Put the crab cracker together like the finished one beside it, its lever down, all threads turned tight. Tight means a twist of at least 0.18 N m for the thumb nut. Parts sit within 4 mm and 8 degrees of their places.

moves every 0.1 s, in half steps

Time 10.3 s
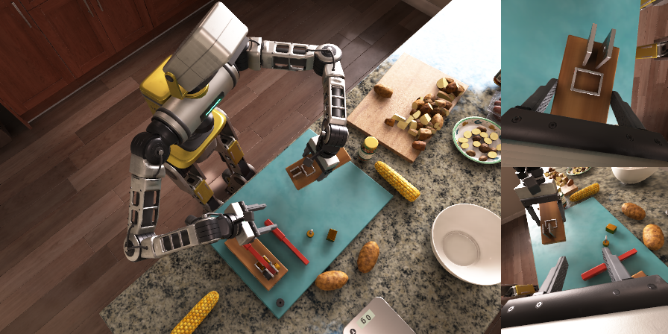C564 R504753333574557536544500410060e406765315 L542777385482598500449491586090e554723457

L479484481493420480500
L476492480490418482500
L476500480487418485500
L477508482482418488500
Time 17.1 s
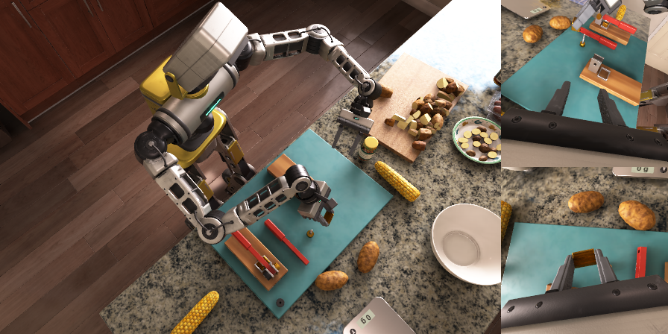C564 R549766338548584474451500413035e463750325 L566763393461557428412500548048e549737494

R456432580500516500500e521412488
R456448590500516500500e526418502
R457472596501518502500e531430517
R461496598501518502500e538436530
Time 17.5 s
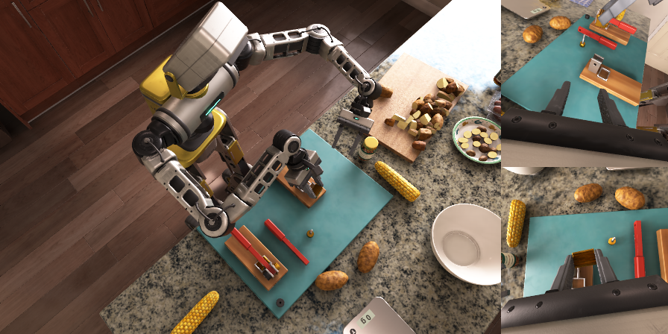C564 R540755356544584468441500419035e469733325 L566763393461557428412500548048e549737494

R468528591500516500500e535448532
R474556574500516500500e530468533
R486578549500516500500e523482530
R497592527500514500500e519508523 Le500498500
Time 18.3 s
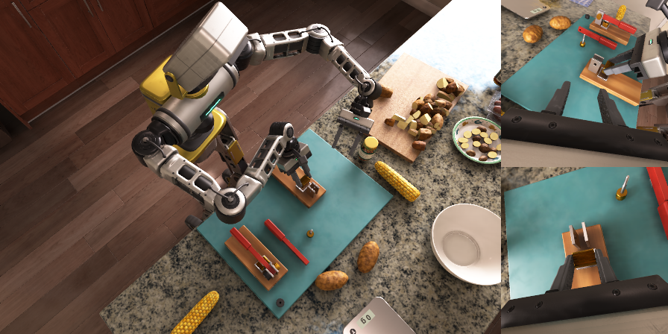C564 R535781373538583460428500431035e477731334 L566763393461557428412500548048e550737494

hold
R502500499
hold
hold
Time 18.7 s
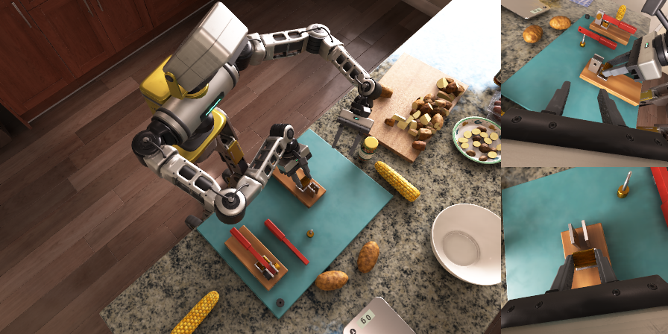C564 R536782373538583460428500431035e477732334 L566763393461557428412500548048e549737494

R500502500
R498508501
R498514501
R500514500
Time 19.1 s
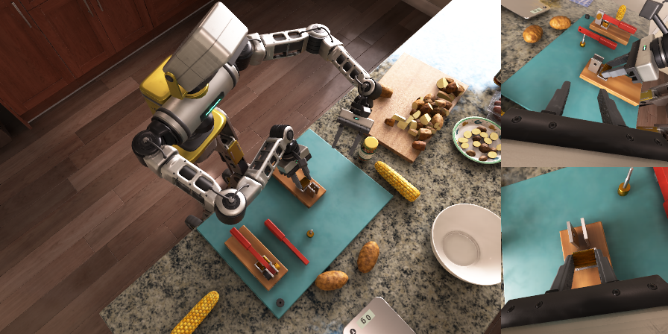C564 R536785373538583460428500431035e477733334 L566763393461557428412500548048e549737494

R500512500
R498510501
hold
R500500500
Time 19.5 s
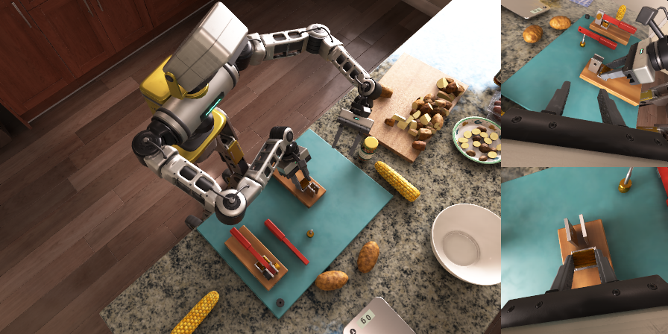C564 R536786373538583460428500431035e477734334 L566763393461557428412500548048e549737494

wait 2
R500500500500500500517
hold
R500500500
hold
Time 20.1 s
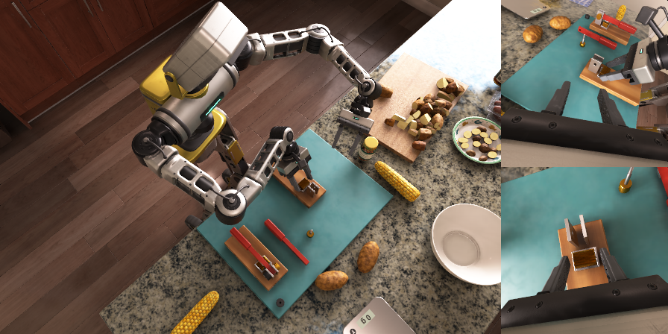C564 R536786373538583460428500431052e477734334 L566763393461557428412500548048e550737494

R498496501
R497488502
R495472503500498500500
R492452503500494500500
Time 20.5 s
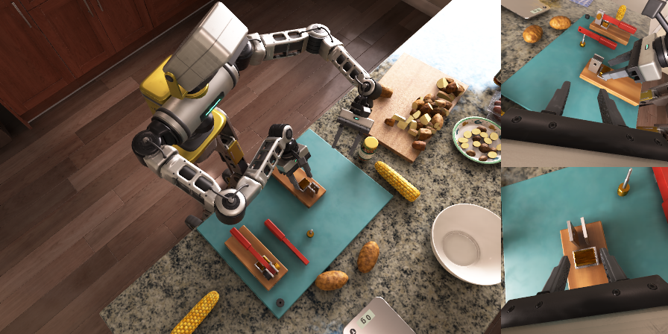C564 R535782373538583460429500430052e477733334 L566763393461557428412500548048e550737494

R490434492501488502500
R487422478503480500500
R487426453503472500487
R488438428501466502500
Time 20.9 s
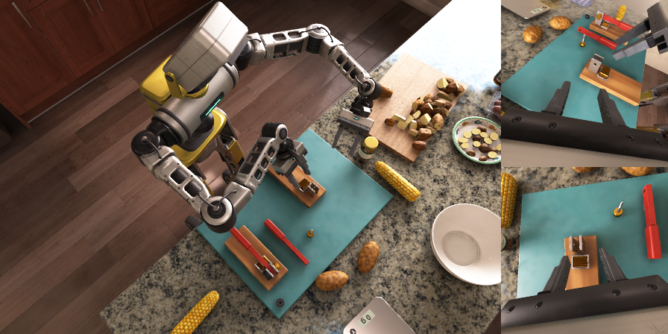C564 R532766366544584469442501419040e470725325 L566763393461557428412500548048e550737494

R490462406500464500500
R495486396500464500500
R500514395500464500500
R503536400499464498500
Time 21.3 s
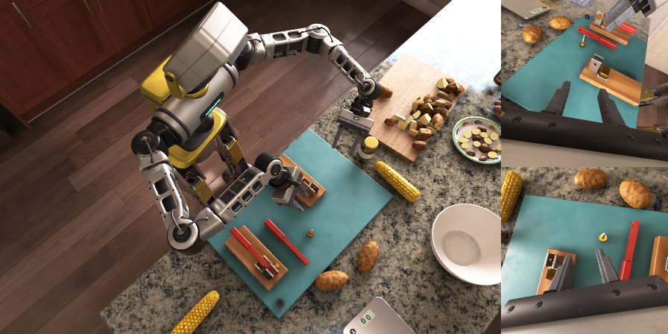C564 R531765344551584482466501406039e450725310 L566763393461557428412500548048e549737494

R506554415498466497500
R510566434497468495500
R511562456498474497500e463524489
R507548475498482497500
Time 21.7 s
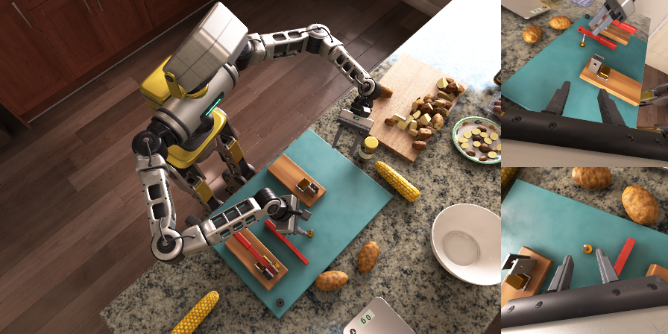C564 R533778331556583493486500401039e437732306 L566763393461557428412500548048e549737494

R503528490499490498500
R502512499
hold
hold
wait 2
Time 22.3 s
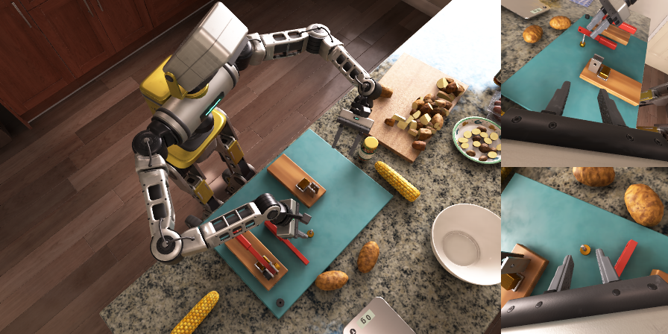C564 R533781331556582494489500401039e436733306 L566763393461557428412500548048e549737494

R507506500
R514516500
R522528499
R523534498500500497500
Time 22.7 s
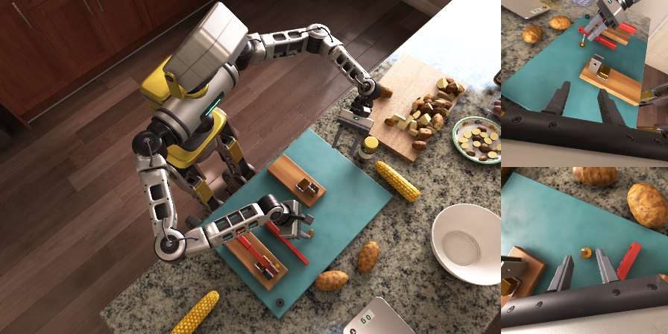C564 R536784331556582494489500401039e439735307 L566763393461557428412500548048e550737494

R518530497
R512518499
R507508500
hold
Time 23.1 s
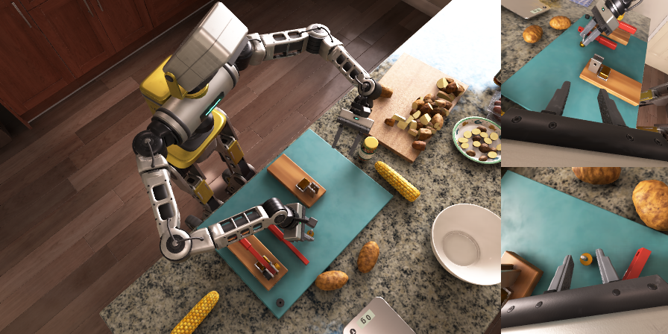C564 R539788331557582494489500401039e441737308 L566763393461557428412500548048e550737494

hold
R500500500500500500460
hold
hold
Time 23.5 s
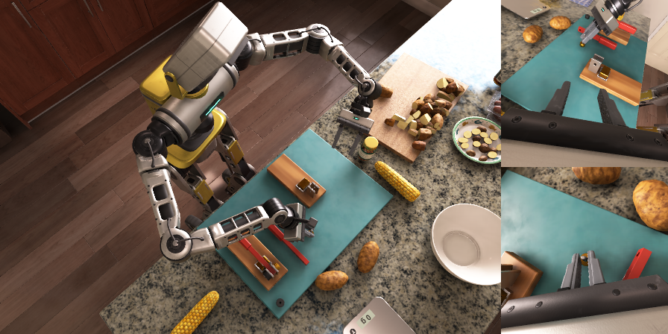C564 R539788330557582494489500401007e441737308 L566763393461557428412500548048e550737494

hold
hold
hold
R498488504500498497500 L490494497496510505500
R495474513503494493500 L479488491489520512500
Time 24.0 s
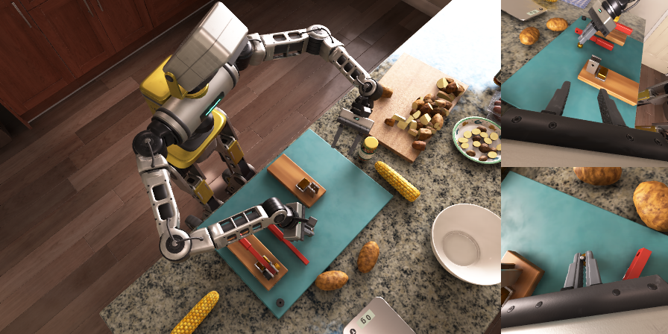C564 R539787331559581495490501400007e440737307 L564762392456555429415499552048e550737493

R491450533506484481500 L460482482479534522500
R489430557510476469500 L445476477469548532500
R484418585511468456500 L438472475465554537500
R484414606514462446500e450510491 L442474477464552535500
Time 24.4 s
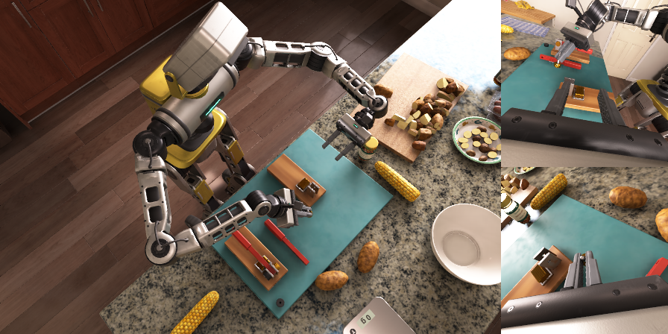C564 R536772346577563513511507401007e431737305 L553757387423525441439496579048e552744480

R486412620515460441500 L455480485471538528500
R489416623512462440500 L473488492481524518500
R497428617511466443500 L488494496491512509500
R508442605510470449500
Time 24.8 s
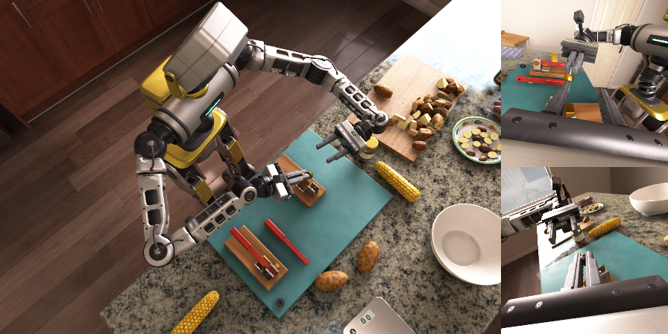C564 R535755371588524540541505409007e427746306 L548755386413509452452500588048e551749469

R512460577507480461500e527574532 L500500500
R512476545504488475500e518562529
R507490520504494488500e510532518
Re502510506
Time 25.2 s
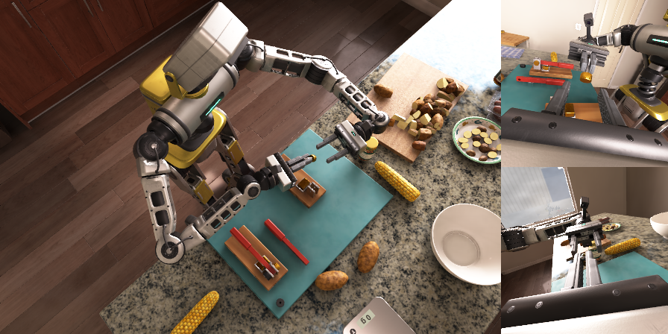C564 R537750380587508548548500412007e431758311 L548755386413509452452500588048e551749469

hold
hold
L490502497
L479502491
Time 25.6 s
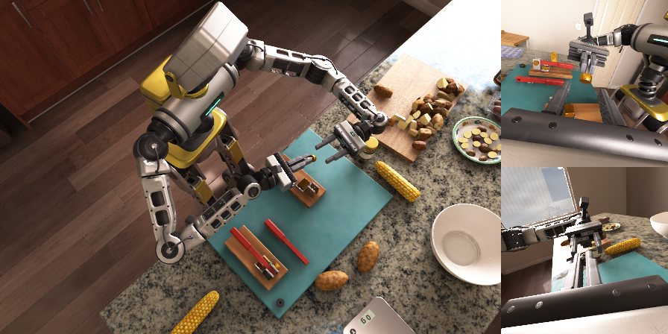C564 R537750380587508548548500412007e431758312 L546755385413509452452500588048e551749469

L468502486501498502500
L463502482
L470502485
L480500489
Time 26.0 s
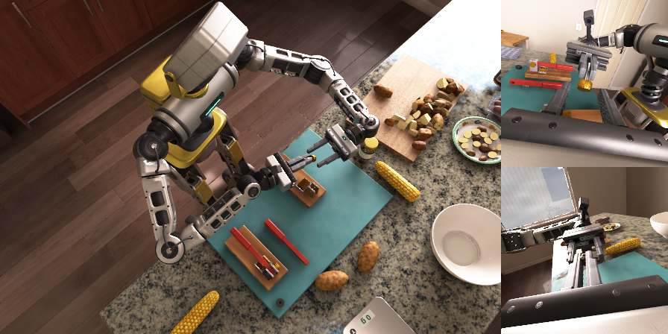C564 R537750380587508548548500412007e431758312 L540755382413509451451499587048e550751470

L491500494
hold
hold
L500502500500500500460
L500502500500500500460
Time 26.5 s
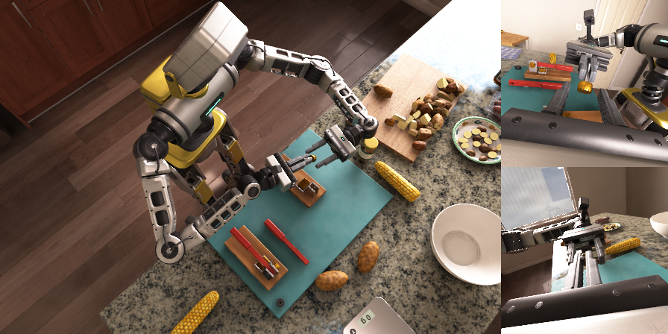C564 R537750380587508548548500412007e431758312 L539755381413509451451499587040e550751470

L500500500500500500460
hold
hold
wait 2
R502500499499502498525
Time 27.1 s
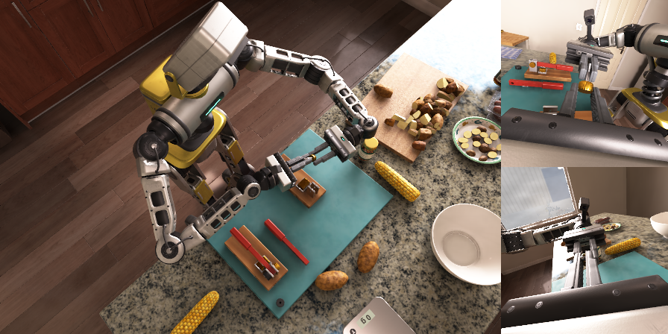C564 R537750380587508548548500412007e431758312 L539755381413509451451499587023e550751470

hold
R500500500500500500500
hold
hold
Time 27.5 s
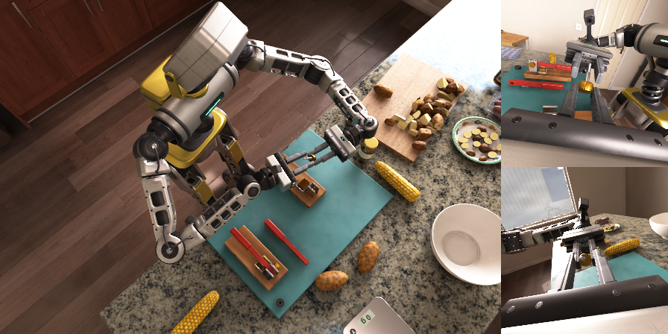C564 R537750380588508548548500412032e431758312 L539755381413509451451499587023e550751470

R492500496 L508502504502500499500
R483498490501500502510 L518504512506500498500
R470500475501504509500e463498492 L534514517520502493500
R461506459502510516500e450492488 L549530517535502487500
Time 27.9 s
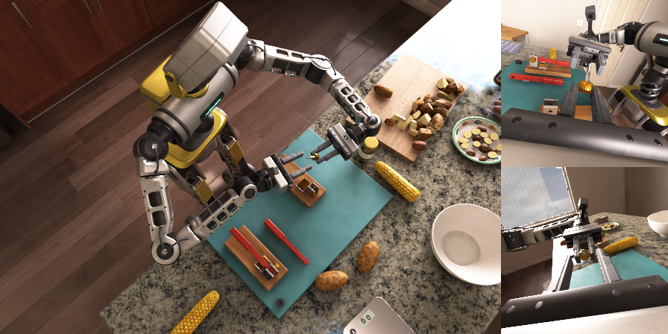C564 R533750377588510547547501412042e427758311 L543757384413514453452495587023e551749470

R461522437503522532500e449474482 L557552509552498480500
R467532418506532547500 L560570502565496474500
R475542405507542556500 L553576495568494472500
R481554396508552560500 L540574491561490472500
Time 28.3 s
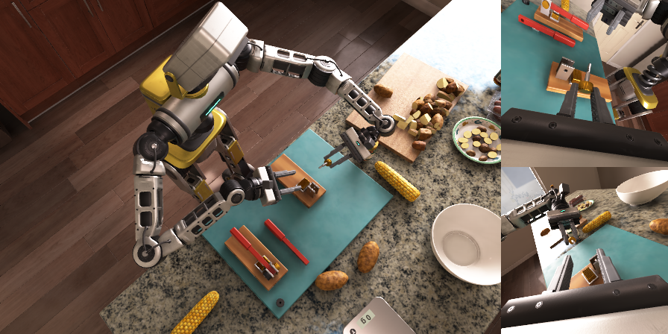C564 R526757361589537527523517404042e418751307 L555770384419547464446466577023e553741459

R485558395506558561500e520472491 L526558492546490478500
R486558397504562558500 L514536495528494485500
R489562398504566554500 L504518499
R489564400500568549500 L500506500503498498500
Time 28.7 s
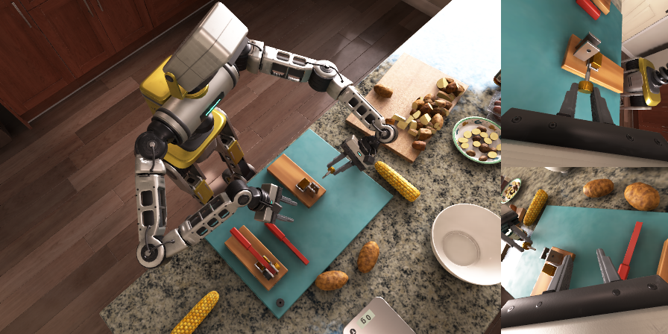C564 R523770338569572493470520407042e424747306 L559779383427564474438456565023e552738452

R492562413495566542500e561490506
R493558427494558536500
R496544449493544525500
R498530472494528516500
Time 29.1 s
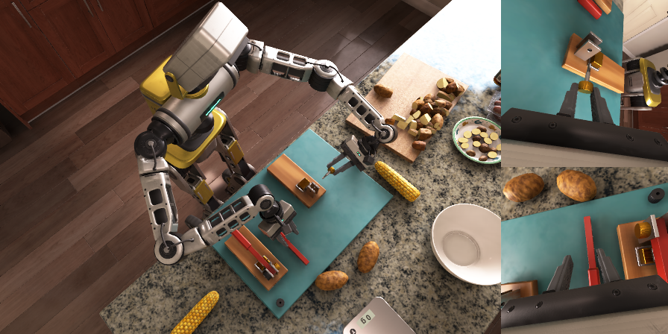C564 R521781322539586467431504428042e436746308 L559780383428564474437456564023e552738453

R499514488496514508500 L500498500
R499506496
hold
R500500500
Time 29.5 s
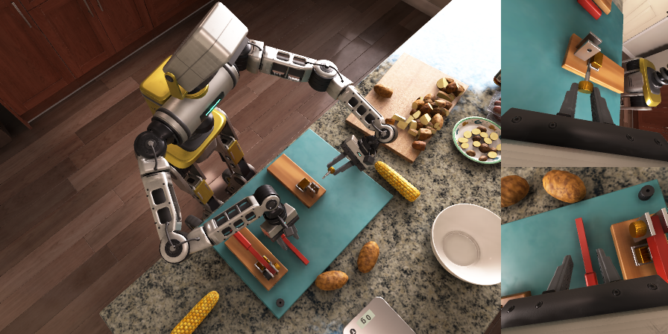C564 R521783321534586463426500433042e438747309 L559779383428564474438456564023e552738453

R502500499
R505508497
R507520493
R511532488501498502500
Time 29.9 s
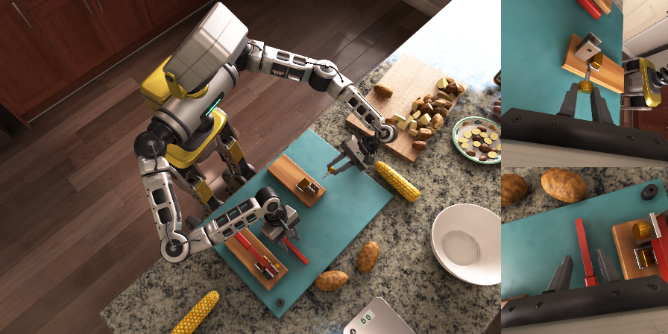C564 R522786319534586463426500433042e438748309 L559779383428564474438456564023e552738453

R513536484
R511530488
R507520493
R505508497
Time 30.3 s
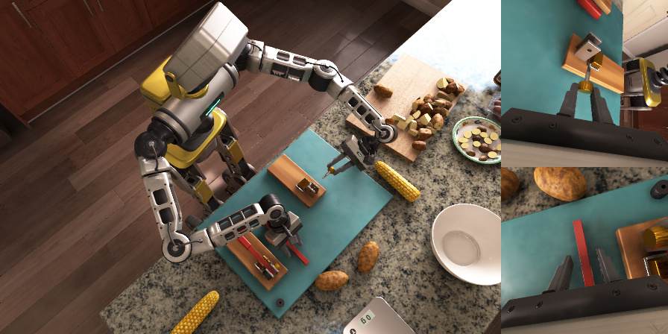C564 R524792317534587463427500432042e439750310 L559779383428564474438456564023e552738453

hold
R500500500
R500500500500500500460
R500500500500500500460
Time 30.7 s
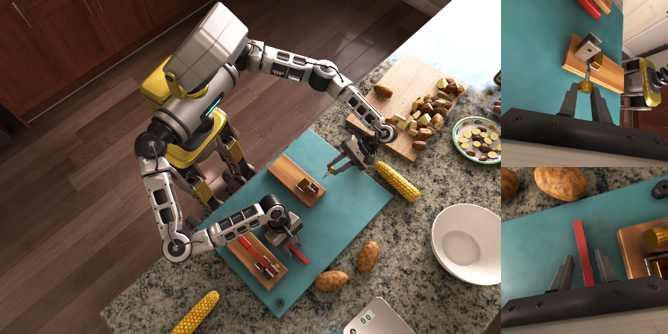C564 R525792317534587463427500432021e439750310 L559779383428564474438456564023e552738453

R500500500500500500463
hold
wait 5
R500492503 L493504493
R500480510 L485510486
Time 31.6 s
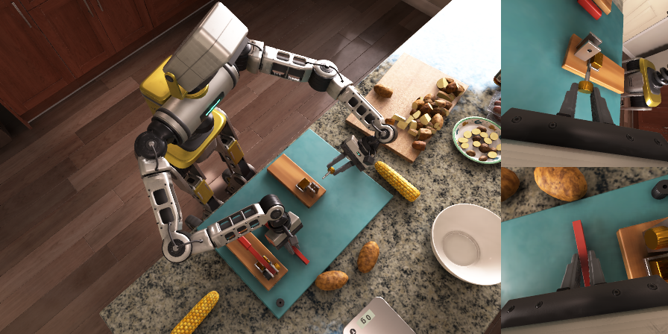C564 R524792317534587463427500432014e439750310 L558780383428564474437456564023e552739453

R503460529 L481512484
R506448550 L485510486
R508442575 L491506491
R513442591500498500500
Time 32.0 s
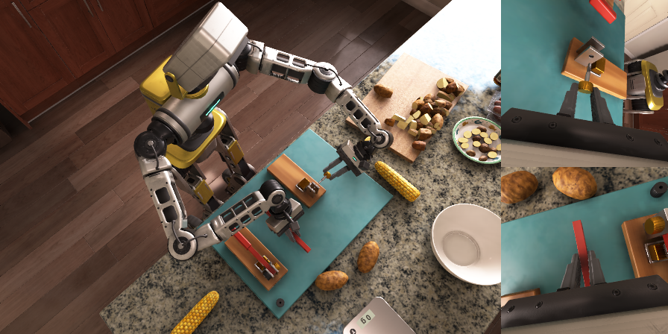C564 R526782327534586463427500432014e445747312 L555782380428564474438456564023e551740451

R515446602e568476528
R516452606e574446529
R518458609e577416534
R518462609e572408540
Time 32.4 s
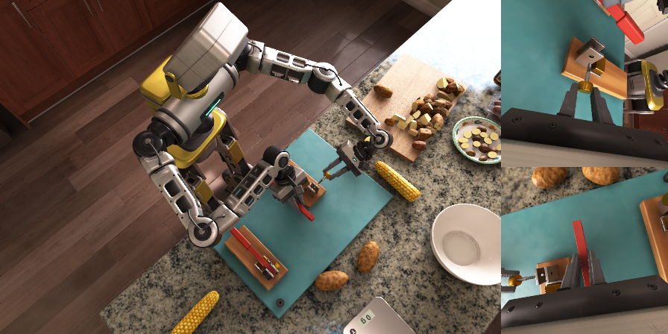C564 R529771350535586463427500431014e461736318 L555782380428564474438456564023e551740451

R516474606503498500500e567418551
R516488599e560442558
R515504580e545464554
R510518559e532488539
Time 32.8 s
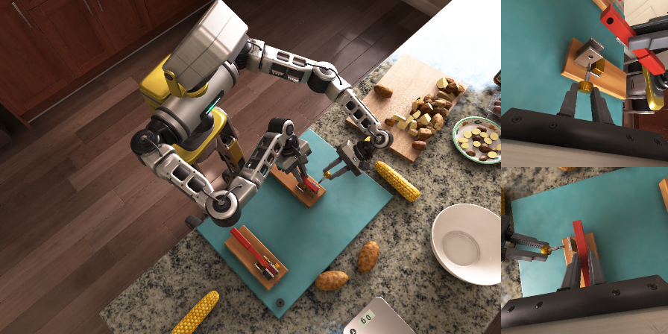C564 R533768371535586464428500431014e474722330 L555782380428564474438456564023e551739451

R505522531e516506523
R502516510 Le503494498
R500512503
hold
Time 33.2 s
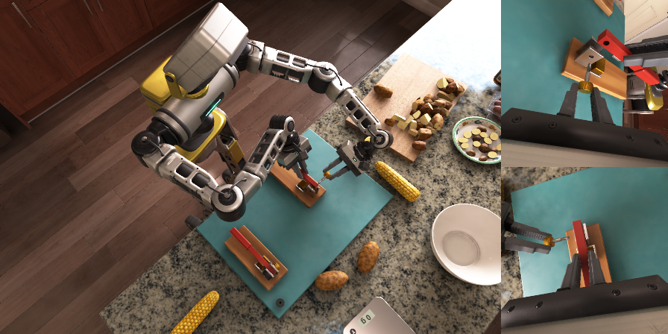C564 R534772375535586464428501431014e477723333 L555782380428564474438456564023e552739451

L498502501
hold
hold
R500500500 L499500498
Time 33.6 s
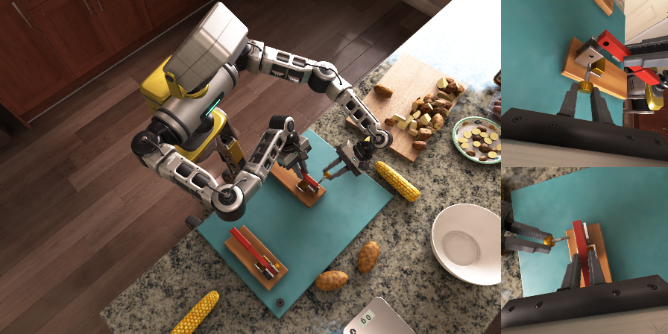C564 R534772375535587464428501431014e477723333 L555782380428564474438456564023e552739452

R500504500500500503500 L498500497
R500508500 L497498495500502500500
R500510500 L495498493
R500514500 L493498493
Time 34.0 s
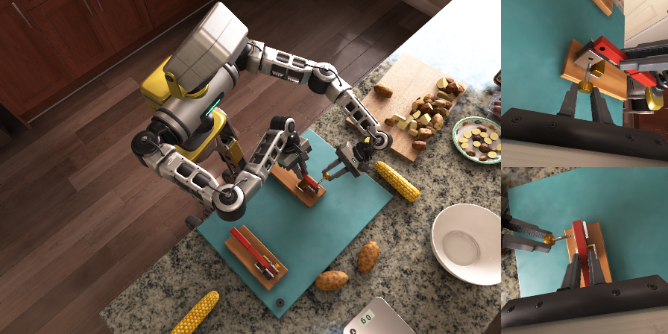C564 R534774375534587464428500431014e477724334 L554782379427564474438456565023e551739450

R500518500 L494498495498500501500
R500522500 L497498495
R499524498 L498498497
R497520500
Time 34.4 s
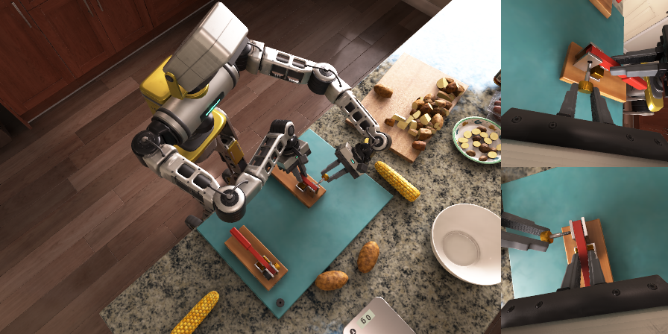C564 R534780375534587464428499431014e477727334 L553782378427563474438456565023e551739450

R498512501
R500506500
R500502500
hold
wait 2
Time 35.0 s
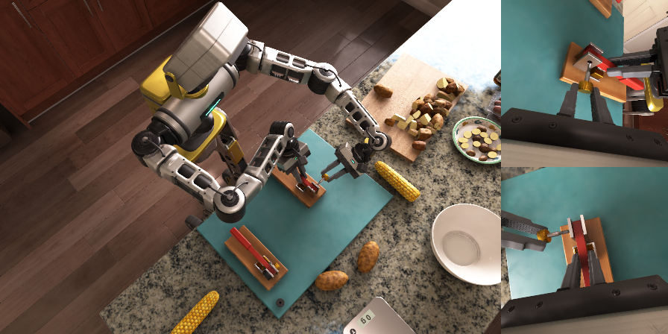C564 R534781375534587464428500431014e477728333 L553782378427563474438456565023e551739450

L497500500
L495500496499500498500
L493500493
L489500491
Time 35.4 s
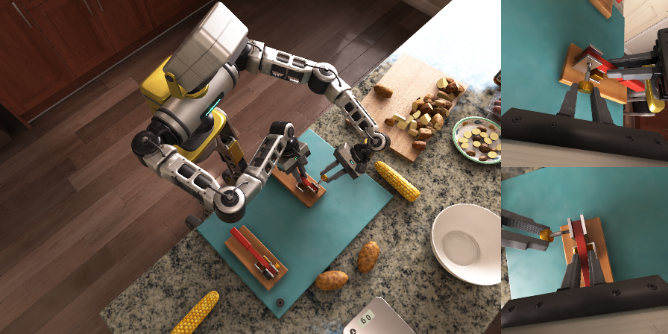C564 R534781375534587464428500431014e477728333 L552782377428564474438457565023e551739451

L485500486
L483500483
L481500484
L480500482
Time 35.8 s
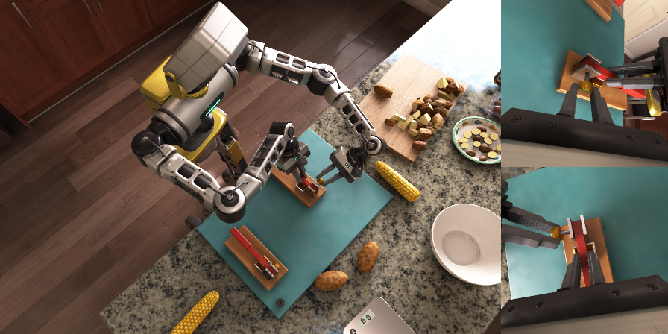C564 R534781375534587464428500431014e477728333 L548782373428564474438457565023e551740449

L480498482
L485498486
L491500491
L495500496
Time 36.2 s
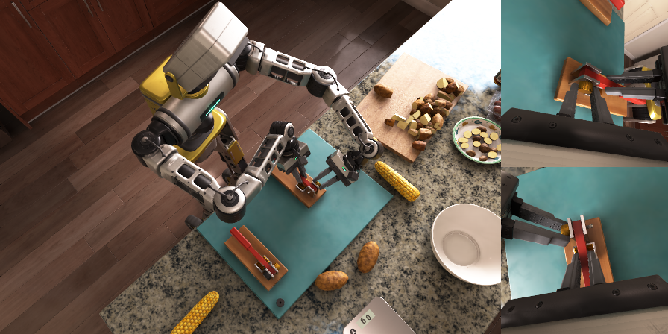C564 R534781375534587464428500431014e477728333 L546782371428564474438457565023e550740448

hold
R498500501
hold
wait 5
R498500501500500500517
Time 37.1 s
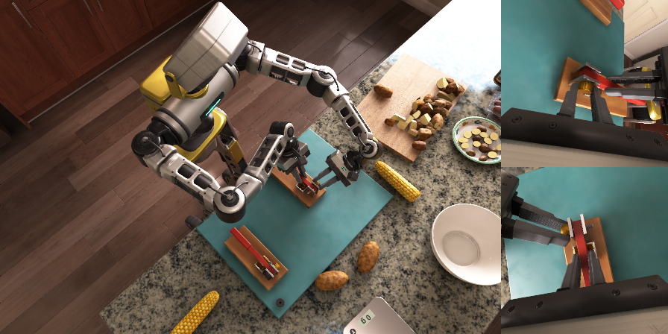C564 R533781375534587464428500431014e477728333 L545782371428564474438457565023e550740448

hold
hold
hold
R500496500
R500486500
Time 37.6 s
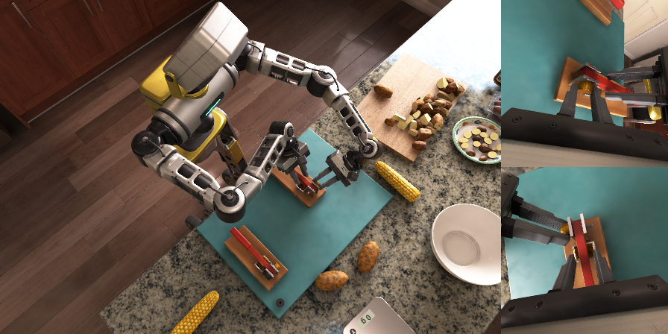C564 R533781375534587464428500431031e477728334 L545782371428564474438457565023e550740448

R500466497500498500517
R498444494500494500500
R495422486502488499500
R493406473502482499500
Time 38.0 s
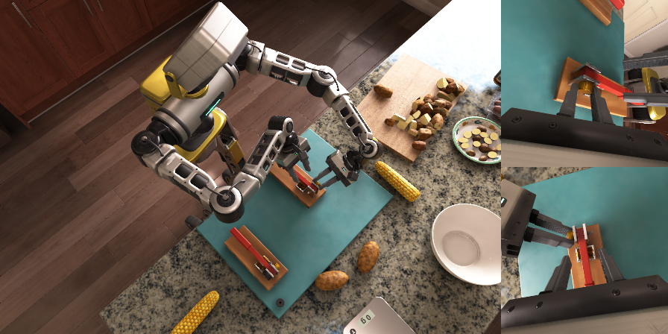C564 R533769374536587466431500427048e475722331 L545782371428564474438457565023e550740448

R487400458502478499500
R481406442502476496500
R477420426502476496500
R472434412500476497500
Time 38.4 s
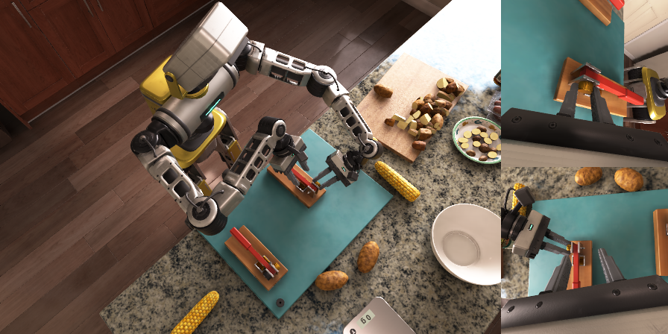C564 R529749362543586474445503417048e462714319 L545782371428564474438457565023e550740448

R468448403500476497500
R465464395499476496500
R465478390501476494500
R466490389501476494500
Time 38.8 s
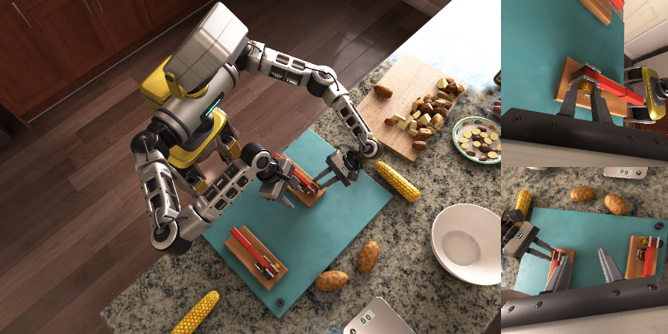C564 R522740339550585483461505408048e439716307 L545782371428564474438457565023e550740448

R465500388498476494500
R465510388498476494500
R466518389498476494500
R467528391497476492500
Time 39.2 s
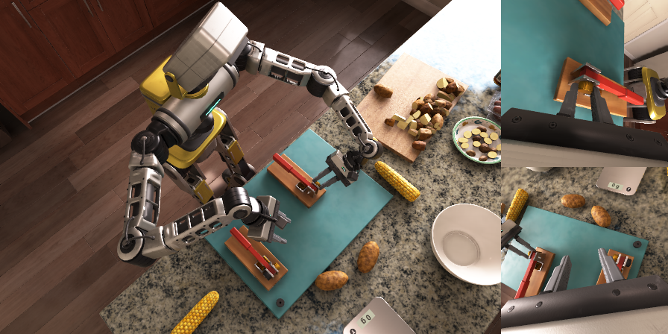C564 R514742315556582493479506402048e418723303 L545782371428564474438457565023e550740448

R470540394497476492500
R472550397497476492500
R475560405496476491500
R478570413496476491500
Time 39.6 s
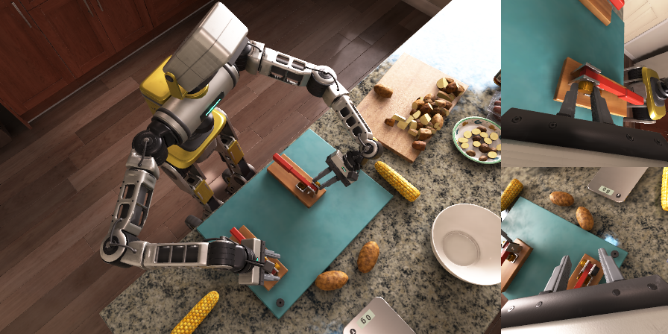C564 R508753293562578502497505400048e405729304 L545782371428564474438457565023e550740448

R482582422496476491500e485520503
R488592435496476491500e497522502
R494598450496478491500
R500596466496480491500
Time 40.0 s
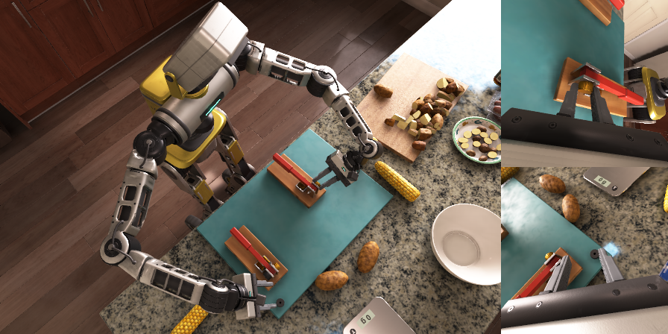C564 R505772278566574512514503401048e404734304 L545782371428564474438457565023e550740448

R502580479496484491500
R503556490497490492500
R502530496498494497500
R502510499
